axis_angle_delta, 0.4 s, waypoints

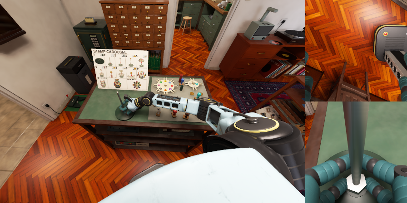R 550 -18 47, 43 69 -58, 85 -53 0, 0, tips 19 -5 128, 19 6 127, -19 17 131, -19 -17 130. L 292 451 398, 0 0 -100, 0 -100 0, 112, tips 19 66 131, 19 -66 131, -19 -66 131, -19 66 131. Base. Head -26 52. Camera 119 -31 622, 55 -27 -79, -44 -90 0

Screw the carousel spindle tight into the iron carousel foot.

right position: 0.1 -0.1 0.1; rotation: 0.04 -0.01 -1.00 16.5; gripper: 0.7; thumb: 0.0 -0.5 0.2; index: 0.0 0.7 0.2; middle: 0.0 -0.4 -0.2; ring: 0.0 0.3 -0.1
left position: 0.0 0.0 0.0
base: 0.0 0.0 0.0
